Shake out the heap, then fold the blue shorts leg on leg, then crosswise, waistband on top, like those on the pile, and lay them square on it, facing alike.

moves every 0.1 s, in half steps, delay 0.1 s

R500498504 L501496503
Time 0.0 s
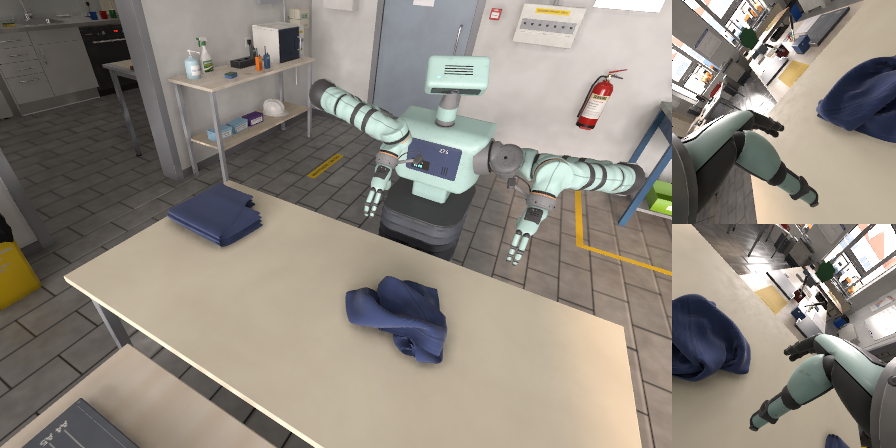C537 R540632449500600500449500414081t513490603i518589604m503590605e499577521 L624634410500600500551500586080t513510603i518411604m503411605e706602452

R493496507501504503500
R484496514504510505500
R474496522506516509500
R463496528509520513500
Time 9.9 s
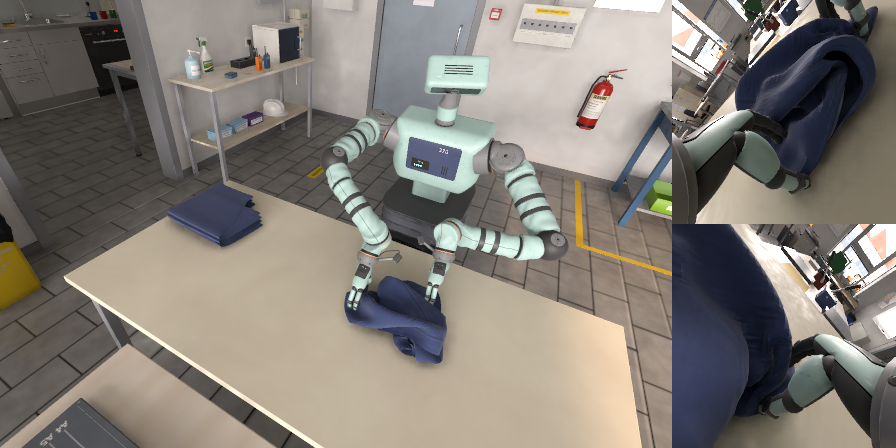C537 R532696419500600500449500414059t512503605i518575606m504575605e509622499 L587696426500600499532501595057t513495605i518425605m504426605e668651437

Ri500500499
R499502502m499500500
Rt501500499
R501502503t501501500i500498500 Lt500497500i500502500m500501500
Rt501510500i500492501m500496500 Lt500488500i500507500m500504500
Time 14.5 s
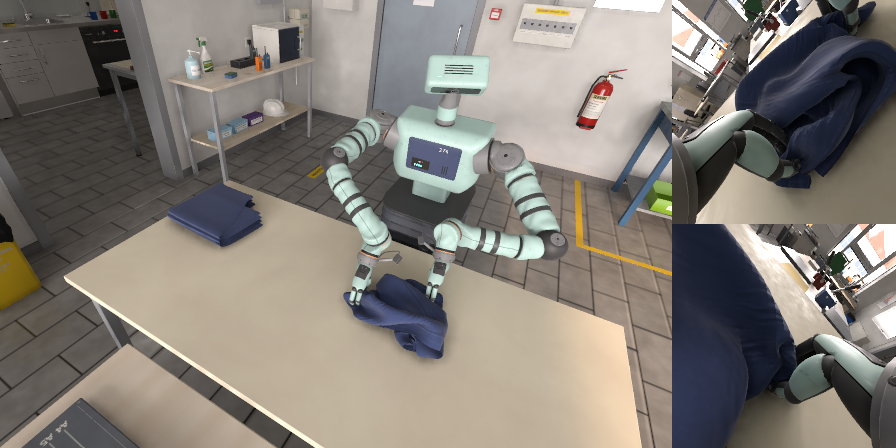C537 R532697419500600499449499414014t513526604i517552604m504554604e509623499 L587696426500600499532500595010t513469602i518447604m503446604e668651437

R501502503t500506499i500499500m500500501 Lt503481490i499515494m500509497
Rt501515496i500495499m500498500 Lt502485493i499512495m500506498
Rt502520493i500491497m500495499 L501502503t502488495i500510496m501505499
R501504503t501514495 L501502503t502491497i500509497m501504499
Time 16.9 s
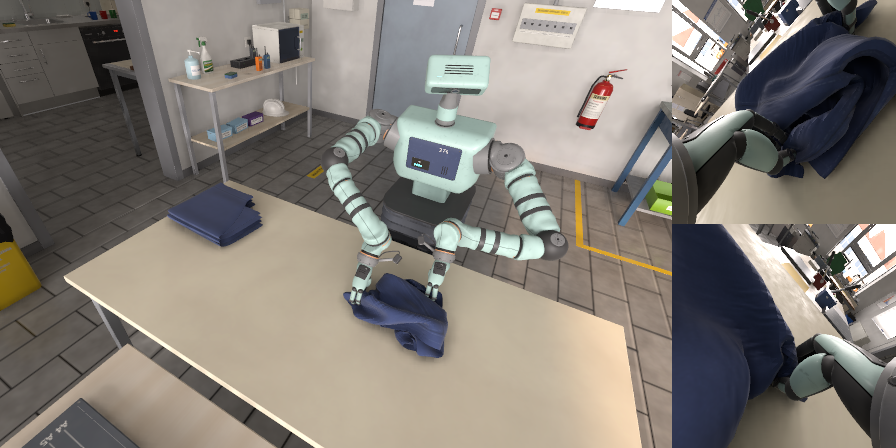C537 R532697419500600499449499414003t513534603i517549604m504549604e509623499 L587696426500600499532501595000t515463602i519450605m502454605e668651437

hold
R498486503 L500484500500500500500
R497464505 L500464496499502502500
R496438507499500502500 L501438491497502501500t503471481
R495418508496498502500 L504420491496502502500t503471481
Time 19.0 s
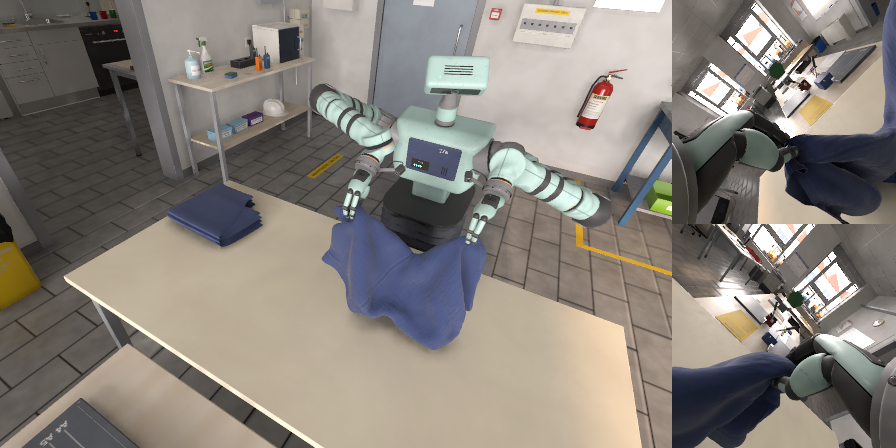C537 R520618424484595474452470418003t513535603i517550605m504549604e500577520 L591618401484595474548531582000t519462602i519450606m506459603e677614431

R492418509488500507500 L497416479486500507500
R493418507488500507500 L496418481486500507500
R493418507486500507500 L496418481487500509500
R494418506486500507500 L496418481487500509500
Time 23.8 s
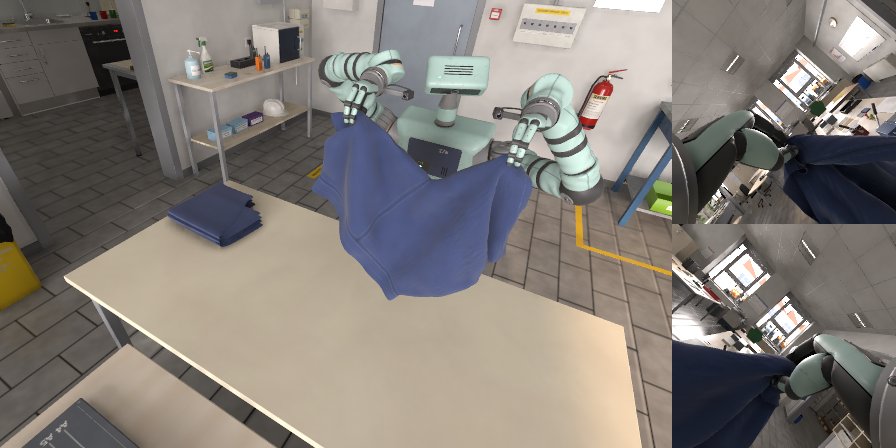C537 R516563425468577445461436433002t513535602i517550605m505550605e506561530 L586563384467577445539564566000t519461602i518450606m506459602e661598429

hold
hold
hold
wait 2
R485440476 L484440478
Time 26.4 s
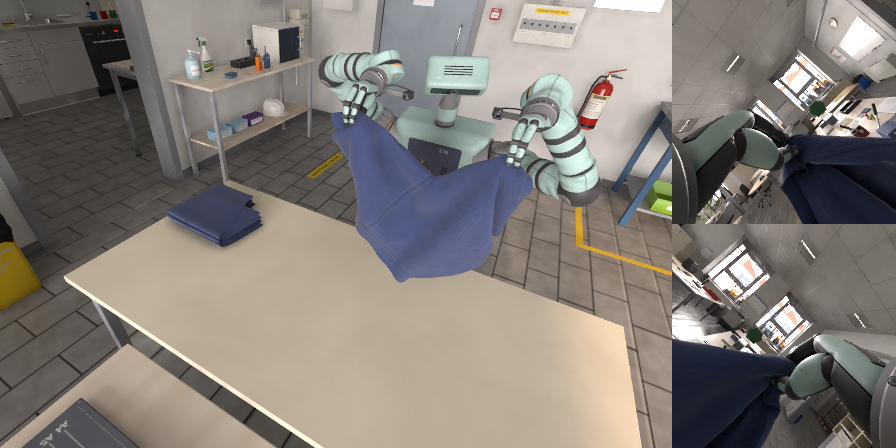C537 R516563425467577445461436434002t513535602i517550605m504550605e506561530 L586563384467577445539564566000t519461602i518450606m506460602e660598429

hold
hold
R499496502 L499496502
R490496489497500501500 L491496487
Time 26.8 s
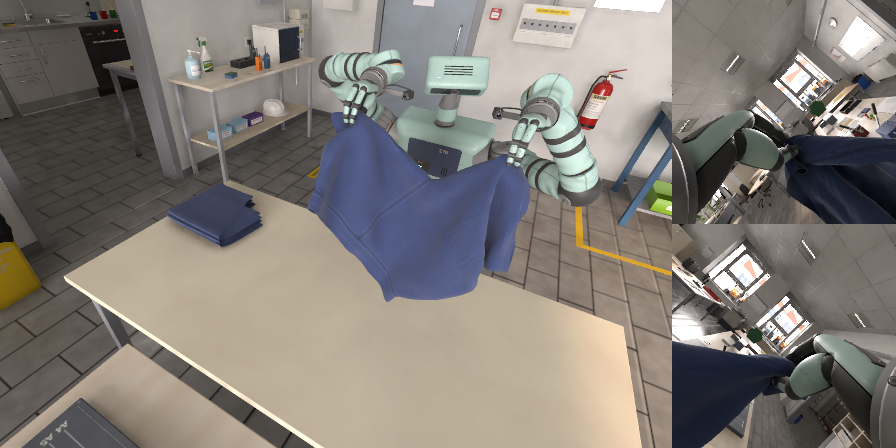C537 R516563425467577445461436433002t513535602i517550605m504550604e506561530 L586563384467577445539564566000t519461602i518450606m506460602e660598429

R481496474496500502500 L482498472497500501500
R470498454496500502500 L470498454493500503500
R461498439493500503500 L461498439493500503500
R458500432493500503500 L457500434493500503500
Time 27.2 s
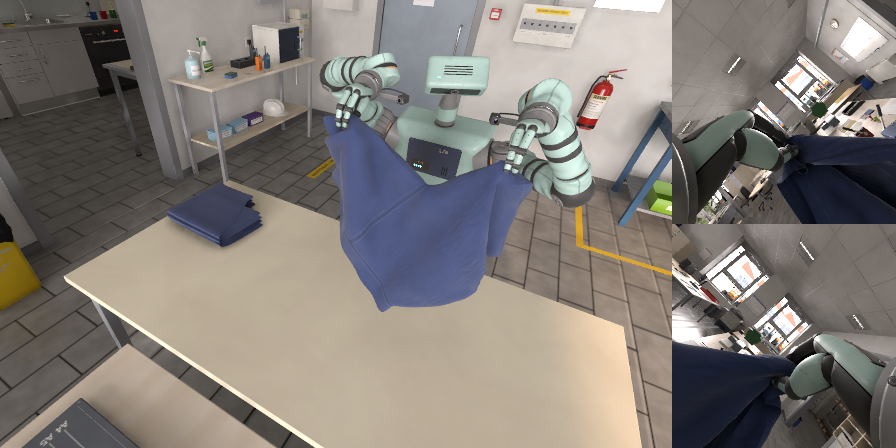C537 R510563415466575443462434435002t513535602i517550605m504550605e508565523 L580563374466575443538566564000t519461602i518450606m506460602e653599428

R458500435493500503500 L457498434492500505500
R460498436492500505500 L458498435
R461502439492500505500 L462502437493498503500
R466516452 L468516451
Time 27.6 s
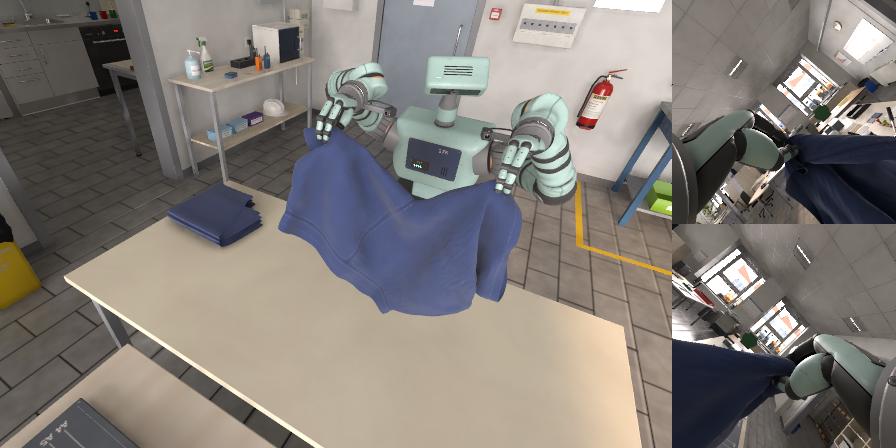C537 R500564399465572441463431438002t513535602i517550605m504550605e514572511 L571564358465572441537569562000t519461602i518450606m506460602e641597429

R477530469 L477530469
R497544501501500498500 L497546501503500499500
R518558531505500496500 L517558530507500497500
R526562548506500494500 L526560545507500497500
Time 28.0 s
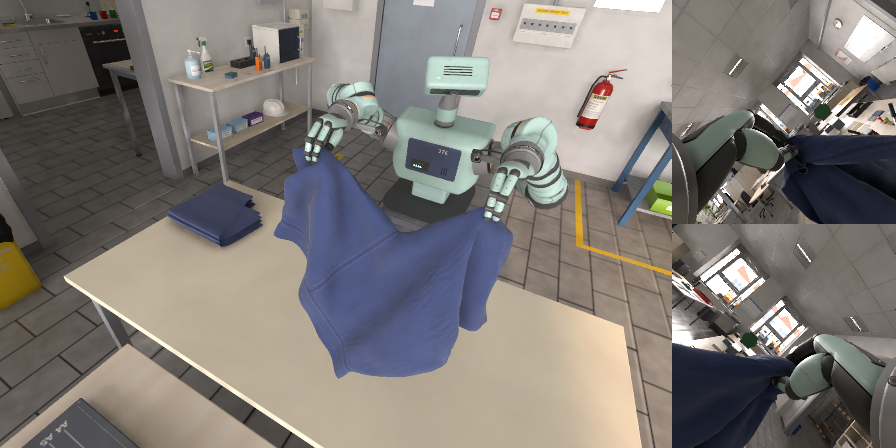C537 R499575397465573442463432437002t513535602i517550605m504550604e511576510 L569575356466574442538567564000t520461602i518450606m506460602e643604428

R525562550508500495500e458510528 L528560549508500495500e553544491
R525562547509500494500 L527562546509500494500
R524564544510500492500 L524564544510500495500
R524564544512500493500 L524562544510502495500
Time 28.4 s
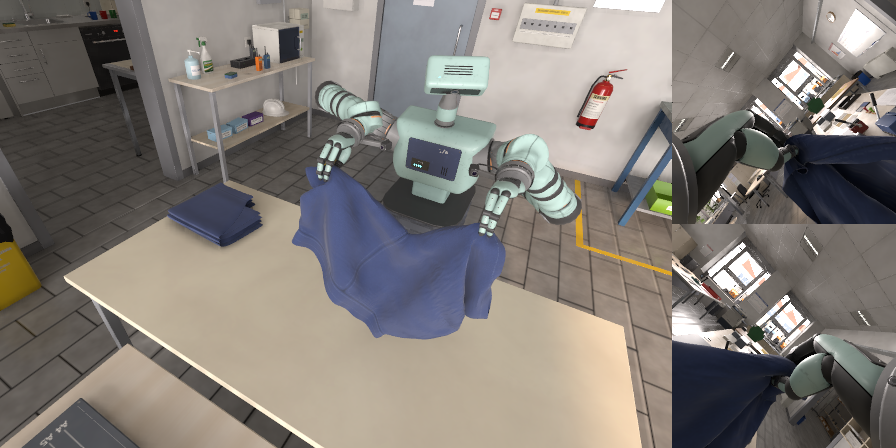C537 R505590407468578446460437433002t513535602i517550605m504550604e502577517 L575590366468578446540563567000t519461602i518450606m506460602e655613427

R526562545512500493500 L526562545512502493500
R527560546512498493500 L527560546512500493500
R526558548512498493500 L529558547512500493500
R525558547512500493500 L528560549512502493500
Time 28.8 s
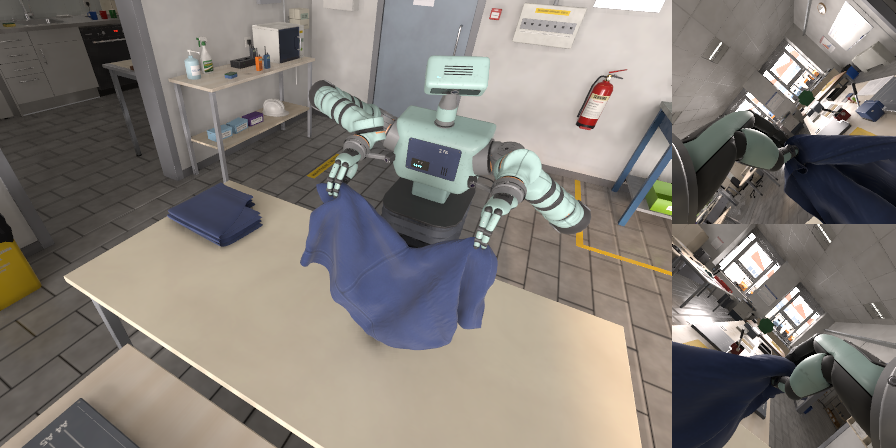C537 R511604417472583452458445428002t513535603i517550605m504550604e498577522 L581604375472583452543556571000t519461602i518450606m506460602e665620428

R525560547512500493500 L526560548513502491500
R526560548512500493500 L526560548514502493500
R526560548512498493500 L528558549513502494500
R526558548513498491500 L529558547512502493500
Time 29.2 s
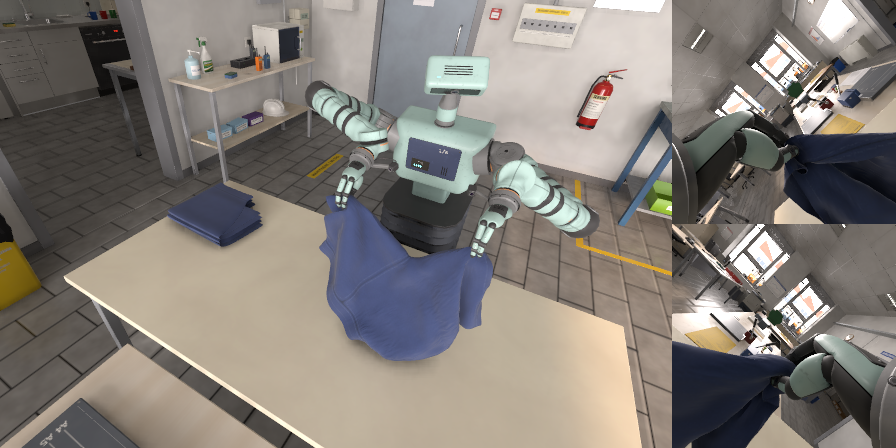C537 R517619427477588459456453423003t513535603i517550605m504549604e495579525 L587619386475588460546547575000t520461602i518450606m506460602e675624431

R526556548513500491500t505532480 L526558548513502491500
R529558547514498493500 L526558548513502491500
R528560549514498493500 L528558549513502491500
R526558548513498491500 L528558549514502493500
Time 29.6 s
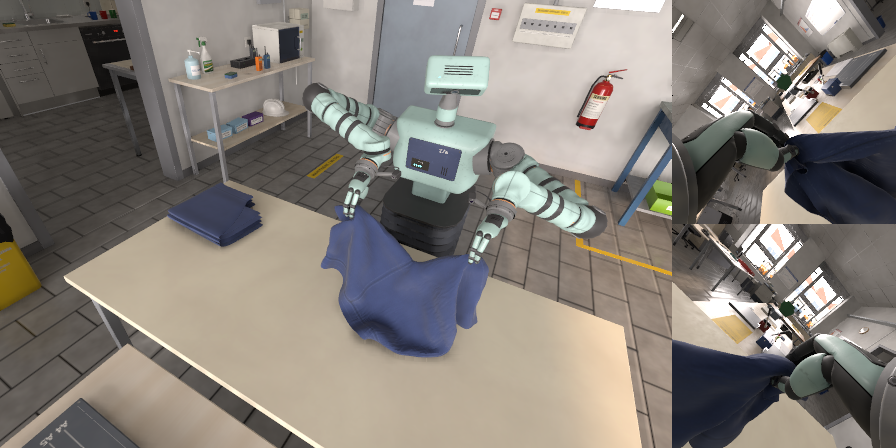C537 R523633438482593468455463419003t513535603i517550605m504549604e493581525 L593633396480593468550537578000t520461602i518450606m506460602e683627434

R526556548513498491500 L526556548513502491500t499470480
R526556548514500493500 L526556548514502490500
R526558548514500493500 L528558549515504491500
R528558549514498493500 L529558547513504491500
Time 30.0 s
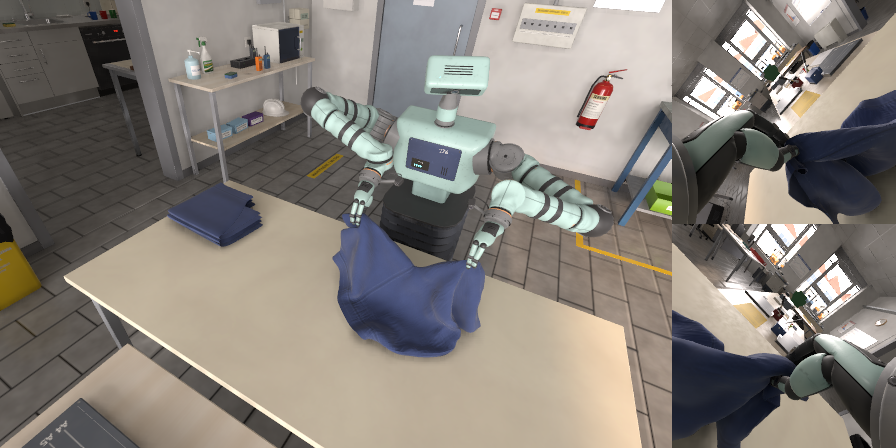C537 R529646448488597477453474415003t513534603i517549605m504549604e492585524 L599647407486597478554526580000t520461602i518450606m506460602e691628439

R528558549514498493500 L527556546514502490500
R527558546514498493500 L526556548514502490500
R526558548514498493500 L526558548514504490500
R526558548515498491500 L526558548515504491500
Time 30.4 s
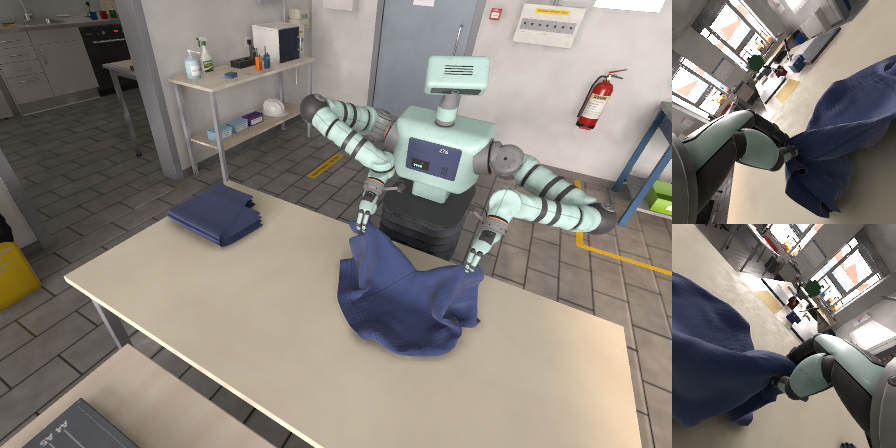C537 R535660459493599487454486413003t513534603i517549605m504549604e491590522 L606660417492599488557514581000t520461602i518450606m506460602e697630443

R529556547515498491500 L526556548515502491500
R528558549515498491500 L529556547515504488500
R526558548517498492500 L529558547515506488500
R526558548518498490500 L526558548515506488500
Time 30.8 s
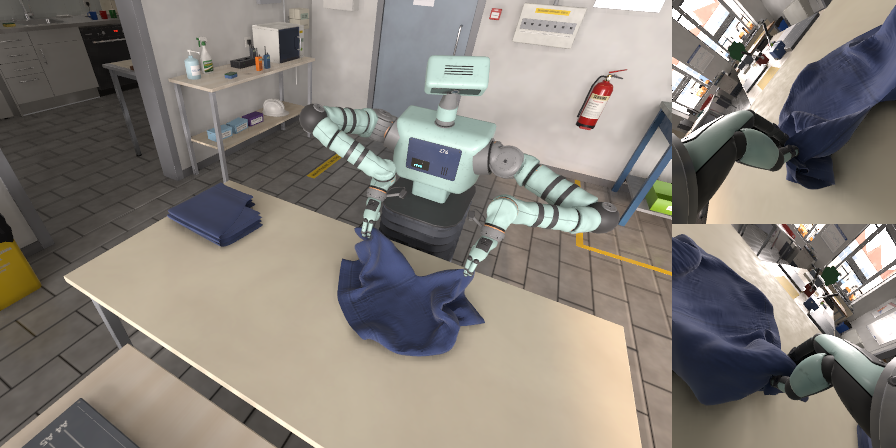C537 R542674469500600500455499411003t513534603i517549605m504549604e491597518 L612674428500600500560500580000t520461602i518450606m506461602e701631446

R526556548518498490500 L526556548516506486500
R528558549518498490500 L527556551516506486500
R526556548518498490500 L526554548516506486500
R523544538515496491500 L521544537514504490500
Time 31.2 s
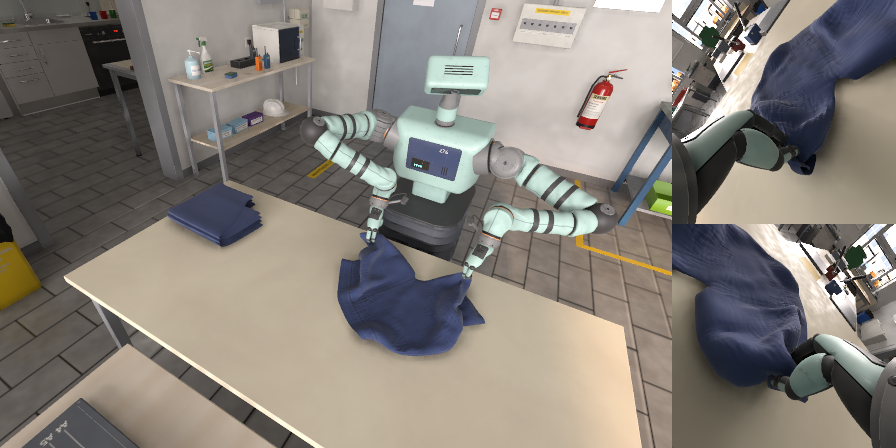C537 R548687480507599513456515411003t513534603i517549605m504549604e492606515 L618687439510599511563485576000t520461602i518450606m506461602e703635449

R516530527512498493500 L515530529510504492500
R506514516507500497500 L508514517
hold
R501498503 L499496502501500498500
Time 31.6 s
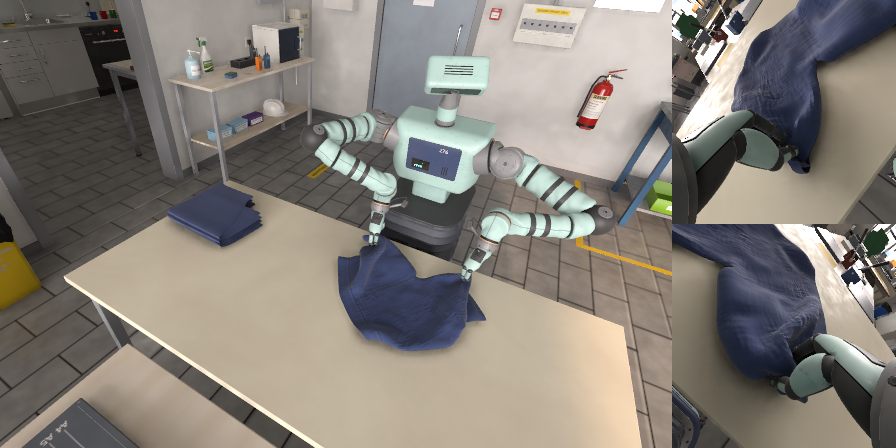C537 R550692484509598519458521412003t513534603i517549605m504549604e492610514 L620692442513598515564480574000t520461602i518450606m506461602e704636450

hold
hold
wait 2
L500498500
R499498502
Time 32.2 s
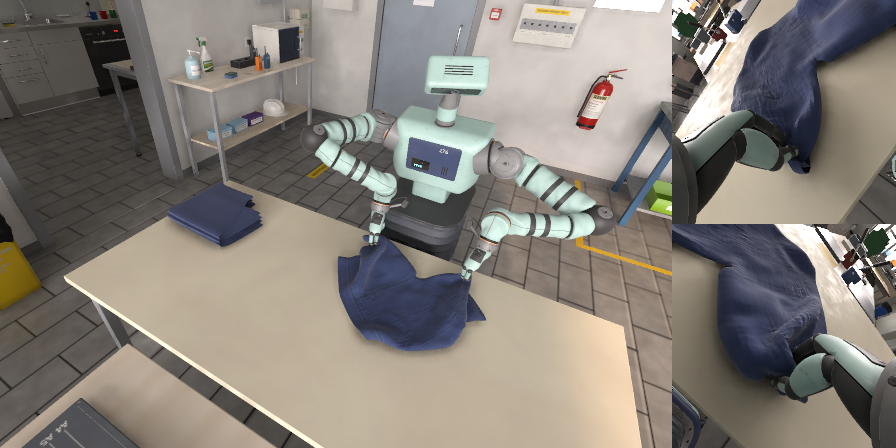C537 R550692484509598519458521412003t513534603i517549605m504549604e492610514 L620692442514598516564479574000t520461602i518450606m506461602e704636450

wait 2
Rt505533480m500489495
Rt503527485i500481491m500492496 Lt498477486i499522489m499502498
Rt501509496i500494497m499500499 Lt495495497i499508496m498493502
Rt500492501i501505500m499507501 Lt493513502i500496499m498485503
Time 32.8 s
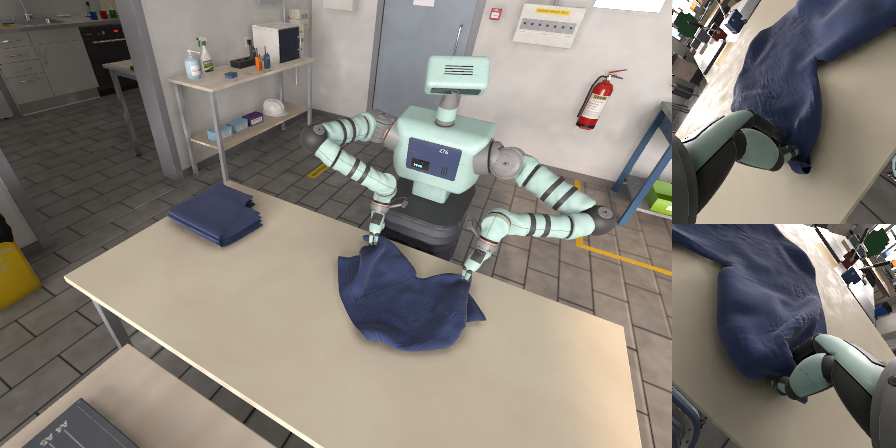C537 R550692483509598519458521412003t513533603i515549605m504549604e492610514 L620692442514598516564479574000t519461602i517450606m505461601e704636450

Rt500488502i502508501m499508502 Lt493518503i501494500m499483504
Rt500487502i502508501m500508502 Lt493520502i501493500m499483503
Rt499490501i502506501m500504501 Lt497512501i501495500m499491501
Rt500497500i501502500m500501500 Lt499503500i500498500m500498500
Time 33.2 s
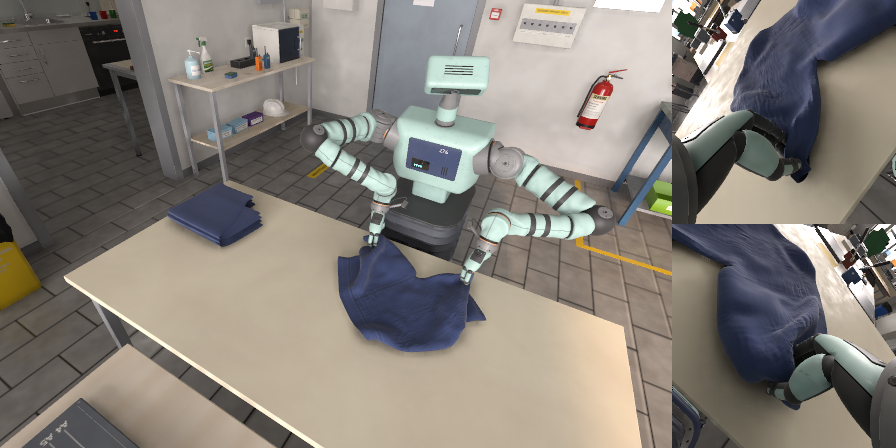C537 R550692483509598519458521412024t513521605i518557605m503558606e492610514 L620692442514598516564479574024t512479604i518443605m503442605e704636450

Ri500499500 Lt501500500i500499500m500501500
Rt500496500i499504500m500505500 Lt501505500i500494500m500495500
Rt500491500i499510500m500510500 Lt500510500i500490500m500490500
Lt500509500
hold
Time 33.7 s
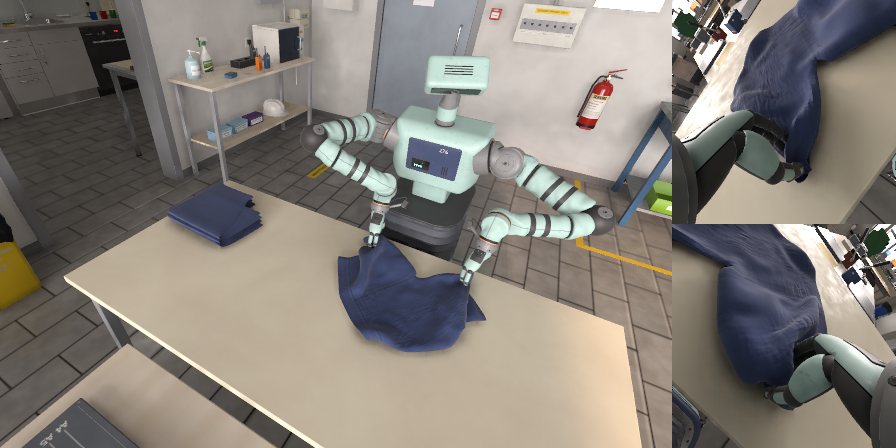C537 R550692483509598519458521412036t513516605i518563606m503564606e492610514 L620692442514598516564479574036t513485605i518436605m503436605e704636450

hold
hold
hold
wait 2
R499482502496502502500t500497500i500503500m500503500 L498482496499502502500t500503500i500497500m500497500
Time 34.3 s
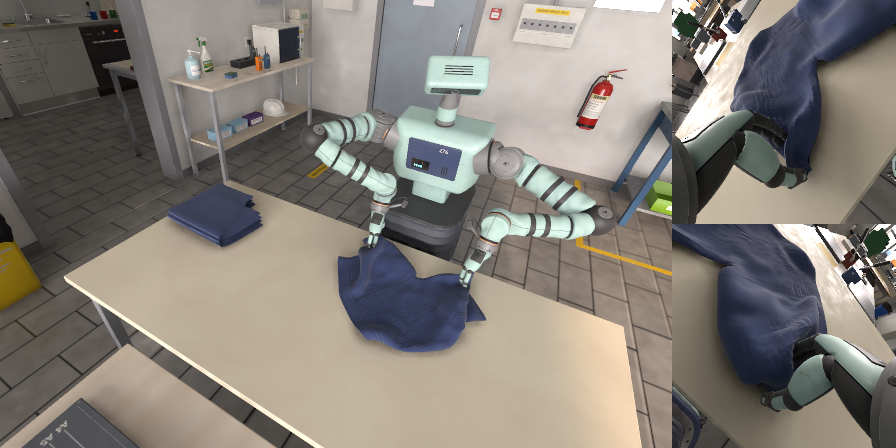C537 R550692483509598519458521412043t513512605i517567605m503567606e492610514 L620692442514598516564479574043t513489604i518433605m503432605e704636450

R499462502495504504500t500498500i500502500m500502500 L496466488499504502500m500498500
R499442502493508503500t500493500i500507500m500507500 L491448480500506500500t500507500i500493500m500493500
R496432500491514503500t500498500i500502500m500502500e502460508 L487436472500510500500t500502500i500498500m500498500
R488440492491520506500t500494500i500505500m500505500e504464505 L481434466498512503500t500505500i500495500m500495500
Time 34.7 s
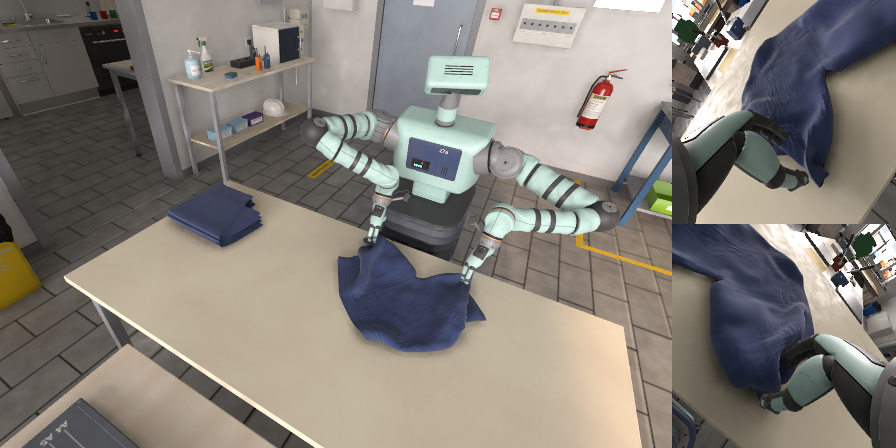C537 R550681483508599513451515414053t513507605i517572605m503572606e492602515 L619682437514598515568479571053t512494604i518428605m503427605e703629447

R481454485491526506500 L475440465497512505500t500503500
R474464478494530506500 L475448465495510504500
R466474471495532504500 L473458468494510506500
R462480466495532504500 L472466470493510507500
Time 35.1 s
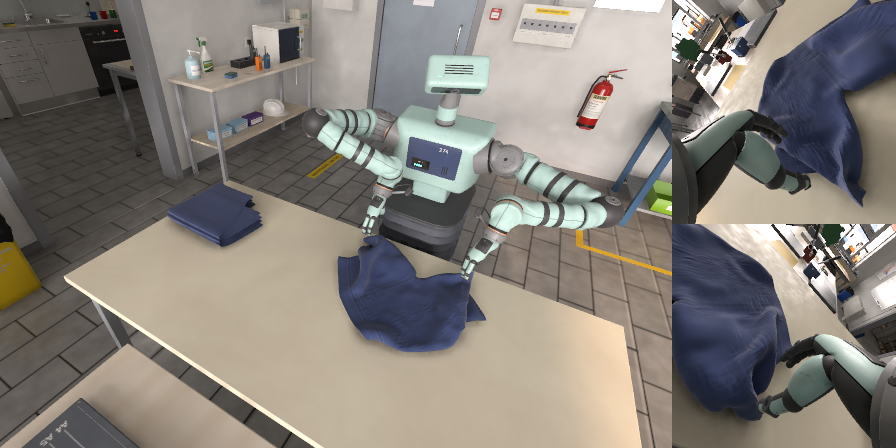C537 R544673478506600507433509426059t513504605i518575605m503575606e493597516 L613671429512599511574484565059t512496605i518425605m503425605e700626444

R462484463495532504500 L472472470492510509500
R463488465497532505500 L469480471492510509500
R465494466497532505500 L467488469493510507500
R468508465497532505500 L462494466496510507500
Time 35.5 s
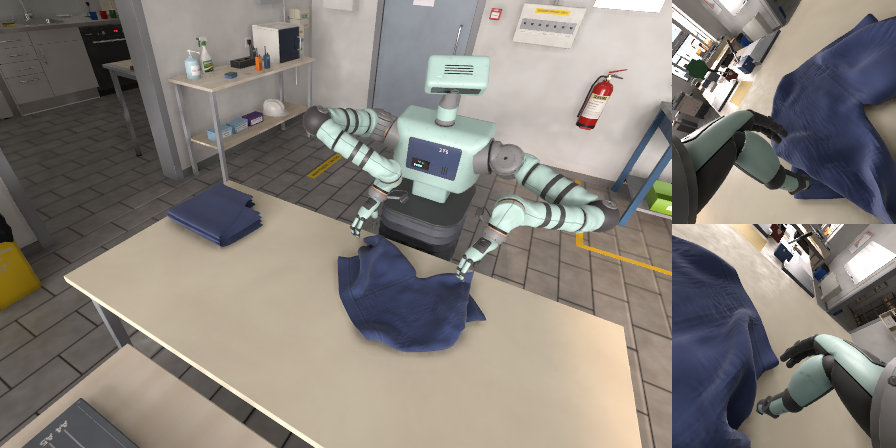C537 R536671469504600503417505445059t513503605i518575605m503575606e495596515 L606667421506600505580492560059t512496605i518425605m503425605e695629442

R466520464497532505500 L457496467495512508500
R466530464497532505500 L451498469495512508500
R471538464497530505500e521520471 L450496470494512506500
R476536470497524505500 L459496476495510504500
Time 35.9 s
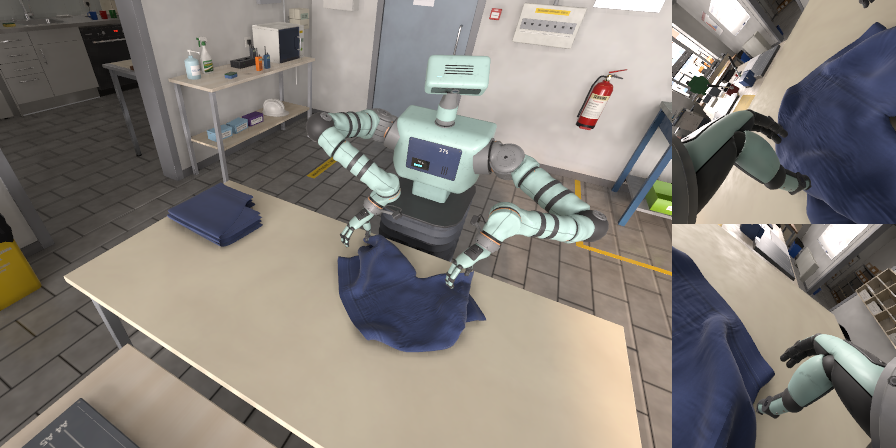C537 R528678460501600501406501467059t513503605i518575605m503575606e499600509 L595667413502600501585498552059t512496605i518425605m503425605e686635438

R482526479498518503500 L470496483497508505500
R491512492 L484496495
R499502502497502501500
L500496504
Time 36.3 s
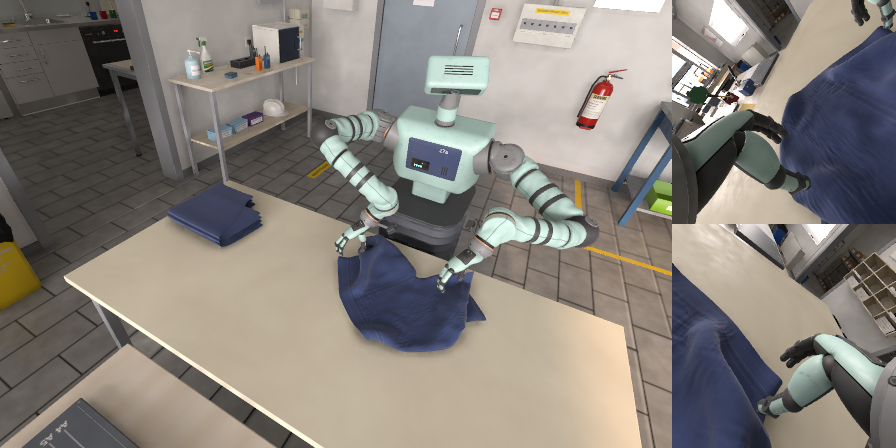C537 R526682457500600500403500475059t513503605i518575605m503575606e501603507 L591667411500600500587500549059t512496605i518425605m503425605e683637436

hold
R499498502t500501500i500499500
R497504501500498500500t500503500i500498500m500499500
R496514502500496500500t500501500i500499500m500498500
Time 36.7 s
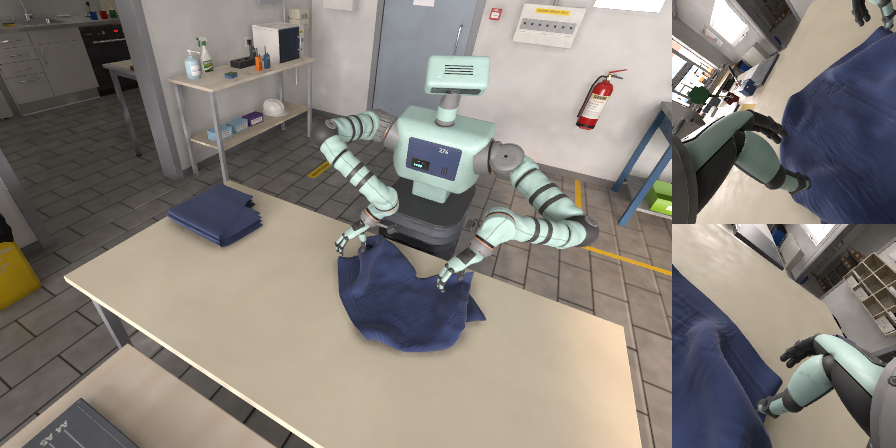C537 R526683457499600500403499475058t513504605i518574605m503575606e500603507 L591667411500600500587500549059t512496605i518425605m503425605e683637436

R495524504500492500500t500503500i500498500e498512499
R495530504500490500500t500512499i500492500m500495499e502508497
R495534504501490498500t500500499i501500500m500499500e503514495
R495532504501490498500t500508500i500494500m500496500
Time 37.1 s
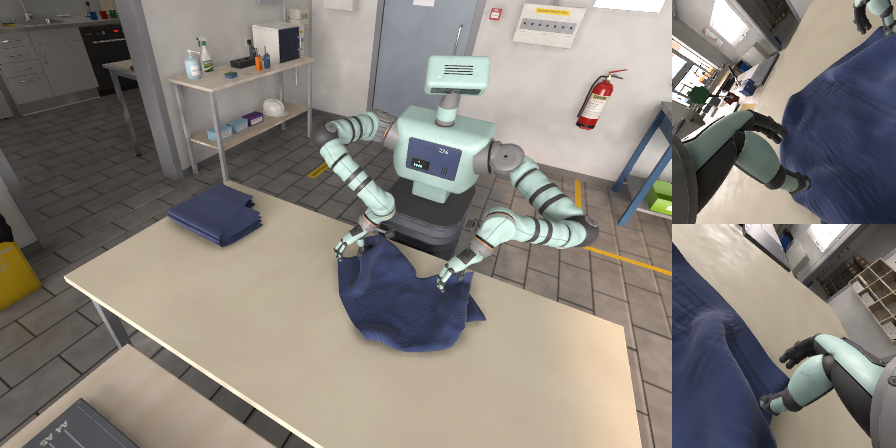C537 R525690457500600500405500468047t513511604i518569606m503571605e501605506 L591667411500600500587500549059t512496605i518425605m503425605e683637436

R495526504500492500500t500497500i500501500m501500500
R495518504498494499500
R498508503i500502500m500501500
hold
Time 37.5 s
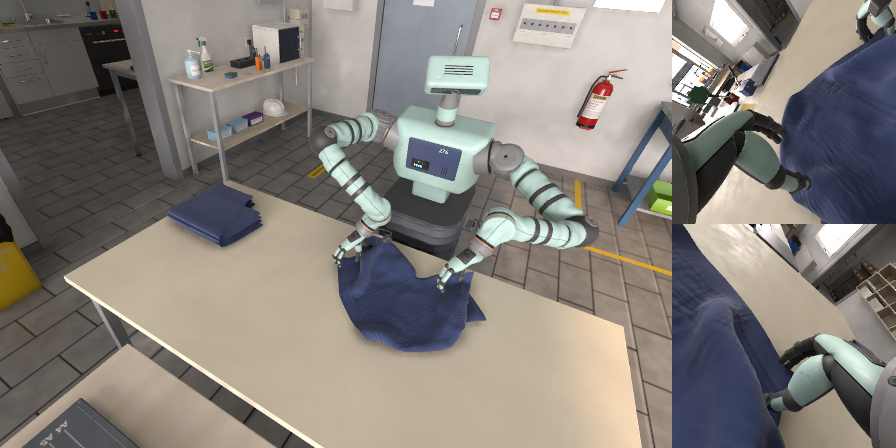C537 R524694457501600500407501464049t513509604i518570606m504571605e500608506 L591667411500600500587500549059t512496605i518425605m503425605e683637436

hold
hold
R499500502
R499502502
R501502503 L499496502
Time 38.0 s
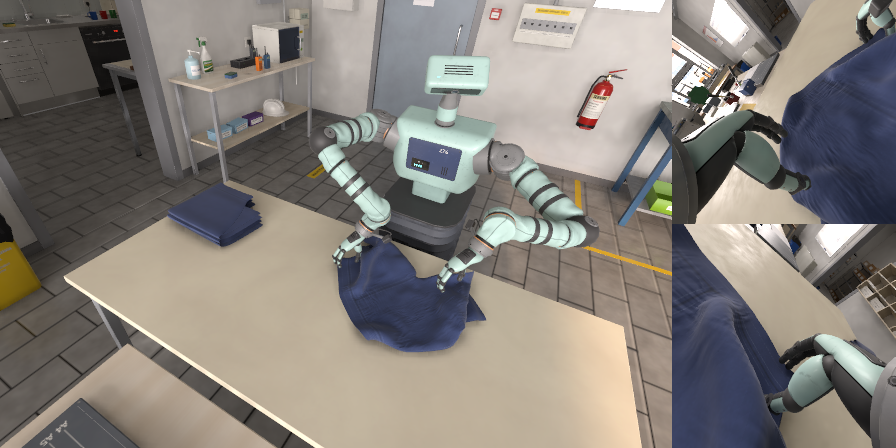C537 R524695457501600500407501464050t513509604i518570606m503571605e500609506 L591667411500600500587500549059t512496605i518425605m503425605e683637436

R501502503
R501502503
R499502502
R499502502
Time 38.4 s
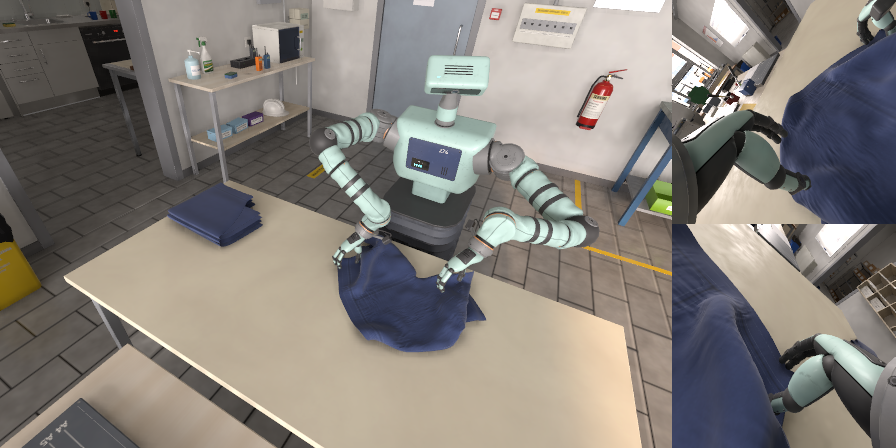C537 R524696457501600500407501464050t513508604i518570606m503571605e500609506 L591667411500600500587500549059t512496605i518425605m503425605e683637436

R501504503
R501504503
R500504504
Rm500499500
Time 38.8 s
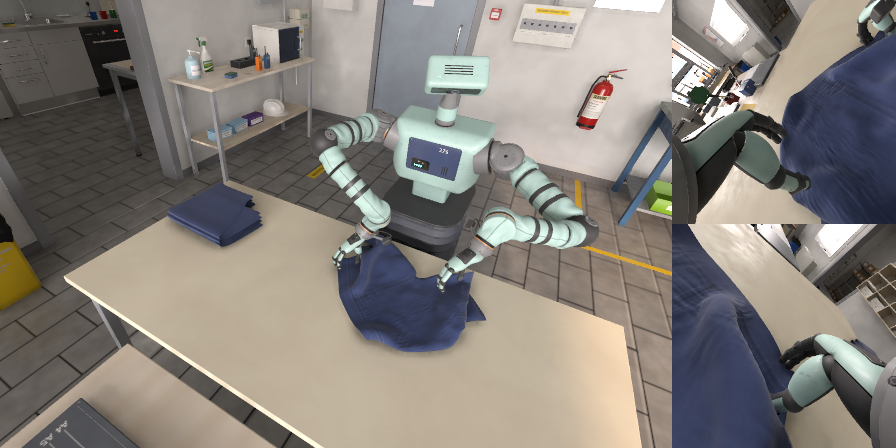C537 R524696457500600500407500464050t513509604i518571606m503571605e500610506 L591667411499600500587500549059t512496605i518425605m503425605e683637436

hold
R499502502t500499500
Rt500502500i500498500m500497500
Rt500507500i500496500m500498500
Rt501515498i500491499m500496499
Rt501520497i500487499m500494500
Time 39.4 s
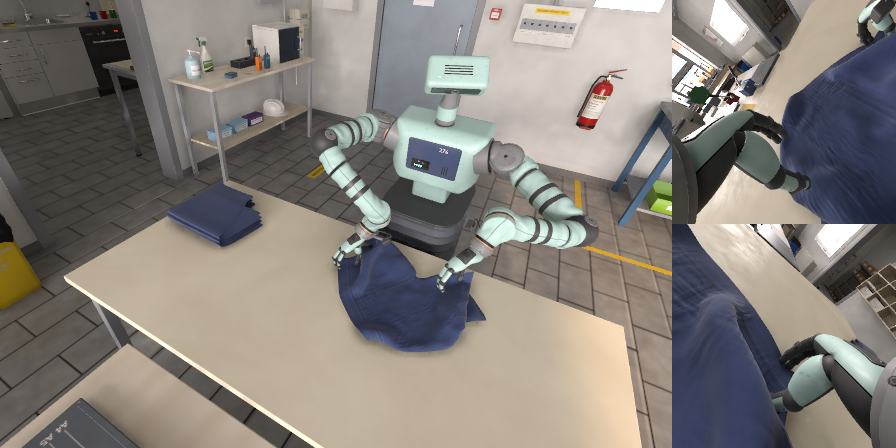C537 R524696457500600500407500464043t513514604i518568605m503569605e500610506 L591667411500600500587500549059t512496605i518425605m503425605e683637436

Rt501519496i500486498m500492499
R500502504t501510498i500491499m500493500
Rt500503500
Rt500496501i500500501
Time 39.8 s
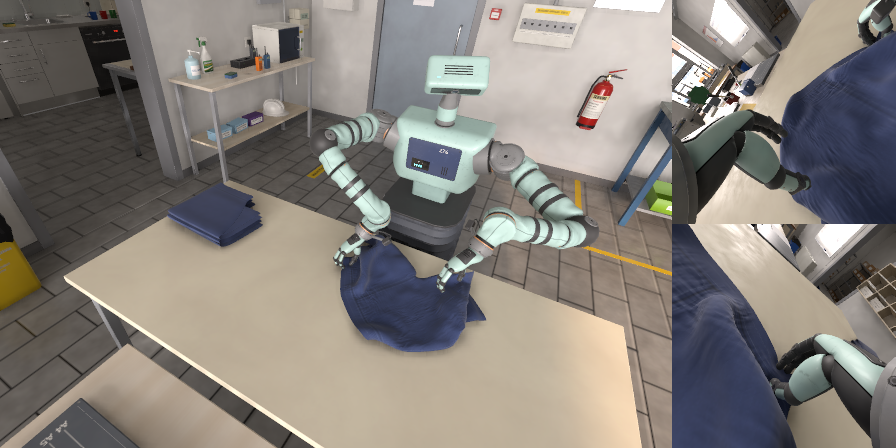C537 R524697457500600500407500464017t514530601i518557604m503561604e500610506 L591667411500600500587500549059t512496605i518425605m503425605e683637436

Rt499490503i500504501m500502501
Rt499486502i500507501m500503501
Rt499487502i500508501m500503501
Rt499489501i500507501m500503501
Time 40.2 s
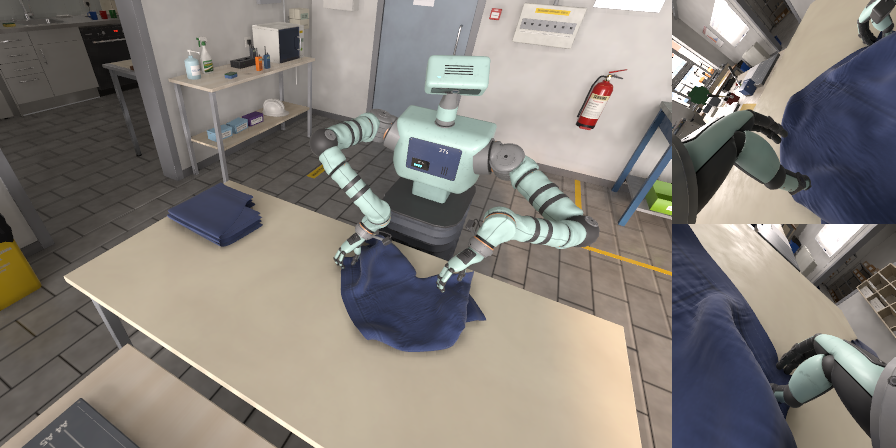C537 R524696457500600500407500464030t513519604i517560605m503562604e500610506 L591667411499600500587500549059t512496605i518425605m503425605e683637436

R498504503t500491501i500506501m500503501
Ri500506500m500503501
Rt500500501i500502500m500500501
Rt500507499i500497500m500499500
R498502503t501515497i500492499m500497499
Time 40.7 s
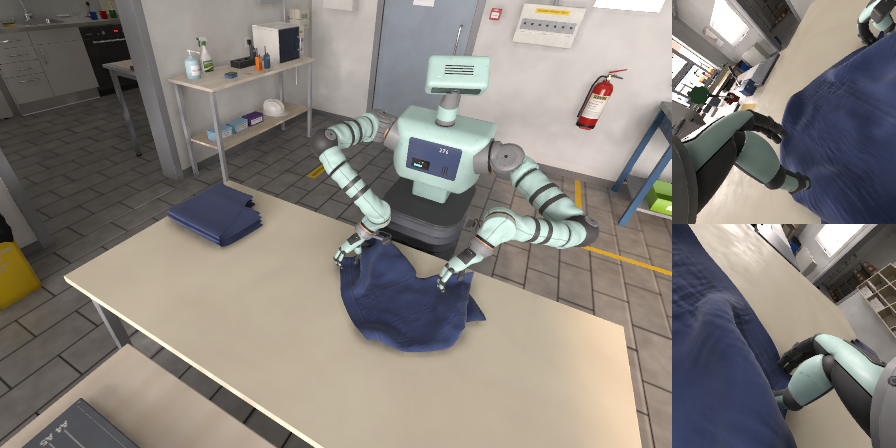C537 R524696457500600500407500464037t513513605i517563605m503562605e500610506 L591667411499600500587500549059t512496605i518425605m503425605e683637436

Rt502523495i500487498m500495499
Rt502523493i500485496m500493498
R501502503t502519494i500487497m500493499
Rt500508498i500493499
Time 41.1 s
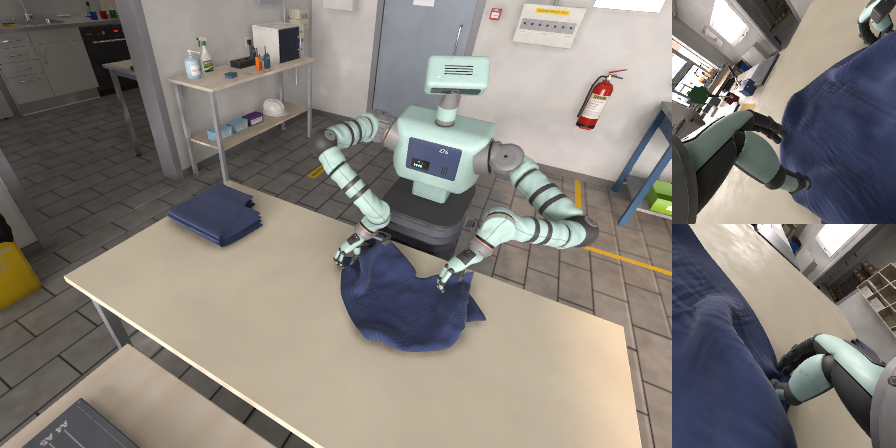C537 R524697457500600500407500464006t514535600i517550603m503556603e500610506 L591667410500600500587500549059t512496605i518425605m503425605e683637436

R501500503t499498502i500499501m500498501
R500502504t499496502i500500501
Rt499496502m500499501
Rt499496502i500501501m500500501
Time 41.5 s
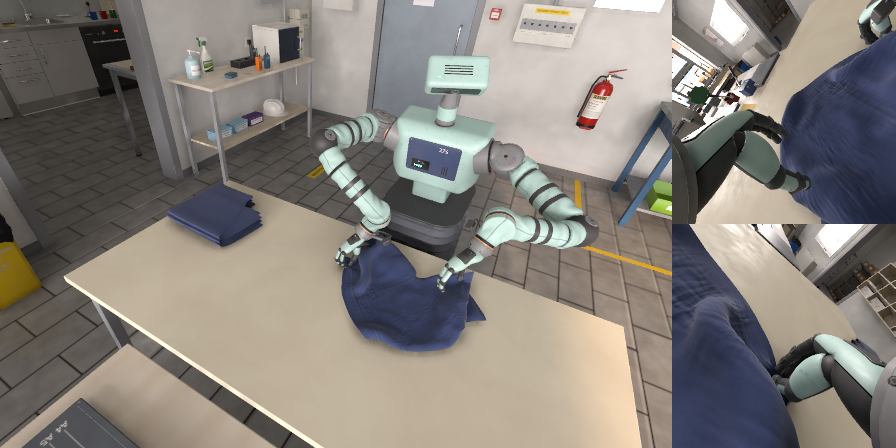C537 R524697457500600500407500464006t513532602i518549604m503553604e500610506 L591667411500600500587500549059t512496605i518425605m503425605e683637436

Rt499495502i500503501m500501501
Rt499492502i500506501m500503501
Rt499490502i500508502m500504502
Rt500490502i500508502
Rt500489502i500507502m500504502
Rt500490501i500507501
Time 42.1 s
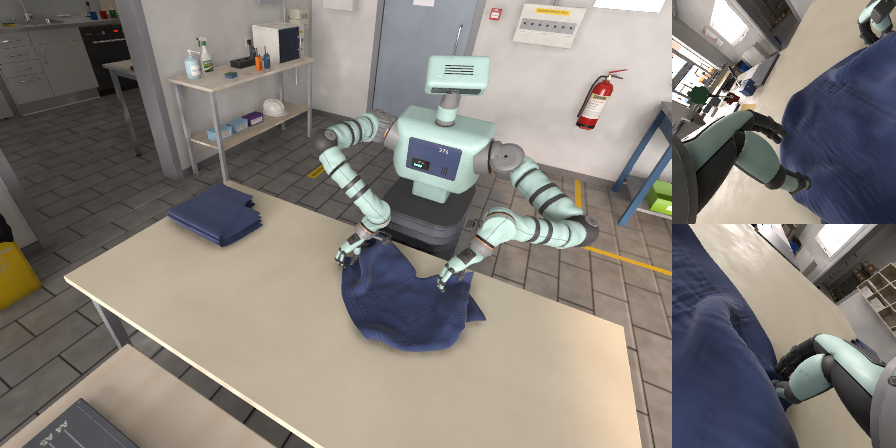C537 R524696457500600500407500464015t513526604i517553605m503555605e500610506 L591667411499600500587500549059t512496605i518425605m503425605e683637436

R499504502t500491501i501507501m500504501
Rt500497501i501504501m500502501
R498504503t500505499i500498500m500499500
R498502503t501513497i500493498m500496499
